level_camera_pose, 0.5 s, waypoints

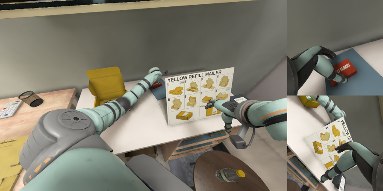R 262 326 183, 27 96 7, -24 0 97, 81, tips 13 -10 103, 18 89 104, 3 89 105. L 87 510 643, 37 90 22, 49 2 -87, 70, tips 12 2 104, 18 -81 105, 3 -81 105. Base. Head 36 44. Camera 578, -3 73 68, 100 4 0
R565582296527596507476500597081t500500500i500500500m500500500 L522628411537590522549502413070t500500500i500500500m500500500 B500500500 E500500

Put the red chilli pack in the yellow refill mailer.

R566582296527596507476500597080 L522637411536590522549502413062t500492501i500503500m500503500
